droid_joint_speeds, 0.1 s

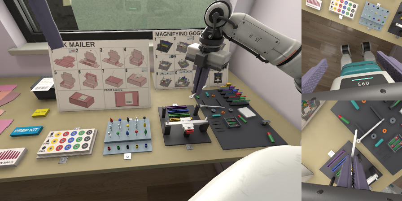R joints 77 77 -55 104 -88 112 -72, 396 -433 107, 0 -1 -100, -99 -16 0, 5. L joints 156 11 -105 76 -27 107 -114, 304 27 386, 0 0 -100, 0 -100 0, 128. Torso joints 222. Base. Head -33 40. Camera 141 -47 416, 64 -42 -64, -55 -84 0

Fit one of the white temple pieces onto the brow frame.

[0.30, -0.36, -0.27, 0.38, 0.21, 0.00, -0.63, 1.00, 0.00, -0.01, 0.00, -0.05, 0.00, 0.03, -0.01, 0.00, -0.011, 0.000, 0.000, 0.00, 0.00, 0.00]
